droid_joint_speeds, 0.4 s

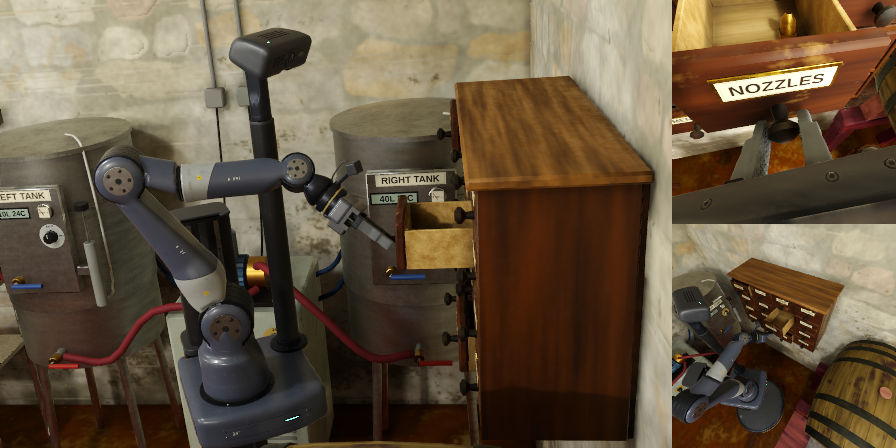R joints -76 -21 112 -30 43 -160, 216 312 1287, 50 61 -61, 86 -45 25, 29. Torso joints 574. Camera 1498 -195 1860, -89 28 -36, 33 94 -9

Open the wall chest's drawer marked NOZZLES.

[-0.12, -0.17, 0.05, 0.00, 0.24, 0.03, 0.81, 0.000]
